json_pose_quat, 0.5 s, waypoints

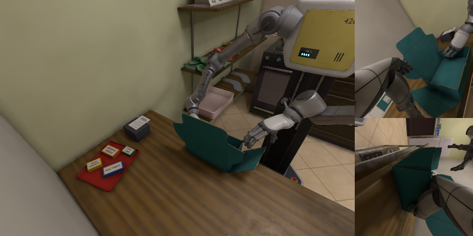R 550 -376 901, 82 2 -57, -3 100 -1, 3, tips 17 42 132, 24 61 134, 6 61 134, -11 61 131. L 482 -65 1041, 22 -14 -97, -81 52 -26, 104, tips 8 19 128, 25 -121 130, 6 -121 131, -11 -122 127. Base. Camera 1059 24 1599, -56 -54 -63, -65 75 -7
{"right": {"position": [0.550, -0.376, 0.901], "rotation": [0.462, -0.016, 0.887, 0.005], "gripper": 0.003, "thumb": [0.017, 0.042, 0.132], "index": [0.024, 0.061, 0.134], "middle": [0.006, 0.061, 0.134], "ring": [-0.011, 0.061, 0.131]}, "left": {"position": [0.482, -0.065, 1.041], "rotation": [0.062, -0.474, 0.871, -0.115], "gripper": 0.104, "thumb": [0.008, 0.019, 0.128], "index": [0.025, -0.121, 0.130], "middle": [0.006, -0.121, 0.131], "ring": [-0.011, -0.122, 0.127]}, "base": [0.000, 0.000, 0.000]}

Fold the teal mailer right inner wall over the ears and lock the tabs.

{"right": {"position": [0.550, -0.373, 0.891], "rotation": [0.462, -0.005, 0.887, 0.002], "gripper": 0.000, "thumb": [0.014, 0.049, 0.130], "index": [0.024, 0.059, 0.133], "middle": [0.006, 0.057, 0.133], "ring": [-0.011, 0.057, 0.129]}, "left": {"position": [0.481, -0.065, 1.041], "ring": [-0.011, -0.121, 0.127]}}
